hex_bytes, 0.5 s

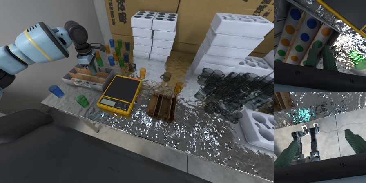R 303 150 28, 0 100 0, 95 0 -31, 110. L -253 355 426, -1 100 0, 4 0 -100, 14. Base. Head 18 52. Camera 473, 0 79 62, 100 0 0

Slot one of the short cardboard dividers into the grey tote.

800800800800800800000D72A9F7E78197ED46AE00800800800800800
